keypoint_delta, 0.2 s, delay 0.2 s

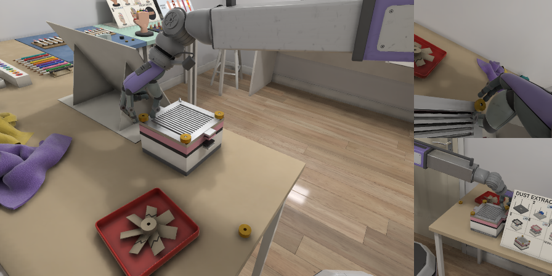R -147 338 561, 0 100 0, -90 0 -44, 31, tips 15 24 122, 24 70 123, 6 71 123, -9 31 78, -18 32 70. Base. Camera 1216, 3 58 81, 100 -5 0

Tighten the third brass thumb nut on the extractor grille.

R500500501492501494509500502t500505500i500498500m500494500r500500499l500500500 B500500500
